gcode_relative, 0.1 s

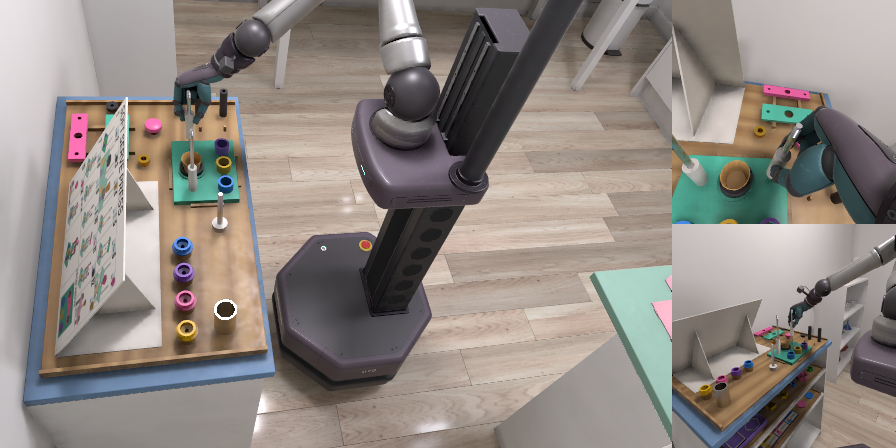R 522 -119 142, 14 35 -93, 94 -34 1, 6, tips 15 31 124, 16 60 125, 7 45 63, -10 43 56, -22 42 50. Base. Camera 546 880 1116, -25 -55 -79, -97 19 17

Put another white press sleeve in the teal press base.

G91 G1 X0.1 Y0.0 Z-11.7 A0.0 B-0.2 C0.0 S0.0
